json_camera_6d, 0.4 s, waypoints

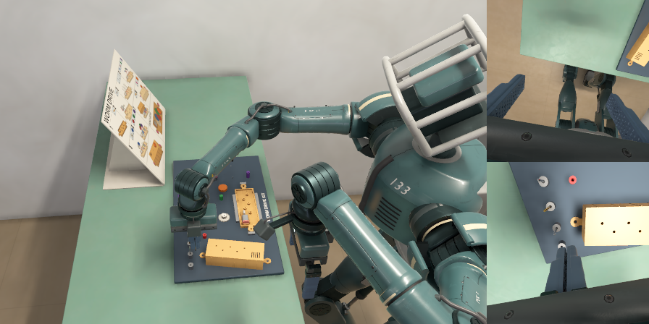R -124 208 1201, -3 75 66, 99 -6 11, 1. L 109 193 875, -2 75 66, -11 -66 74, 110. Base. Camera 1047, 2 -75 -66
{"right": {"position": [-0.124, 0.208, 1.201], "rotation": [-0.119, -0.657, 0.744, 0.992, -0.059, 0.107], "gripper": 0.001}, "left": {"position": [0.109, 0.193, 0.875], "rotation": [-0.993, 0.059, -0.100, -0.114, -0.659, 0.743], "gripper": 0.110}, "base": [0.000, 0.000, 0.000]}

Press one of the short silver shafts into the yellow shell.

{"right": {"position": [-0.022, 0.125, 1.295], "rotation": [-0.119, -0.657, 0.744, 0.993, -0.061, 0.104], "gripper": 0.000}, "left": {"position": [0.109, 0.192, 0.876], "rotation": [-0.993, 0.059, -0.100, -0.114, -0.659, 0.744], "gripper": 0.110}, "base": [0.000, 0.000, 0.000]}
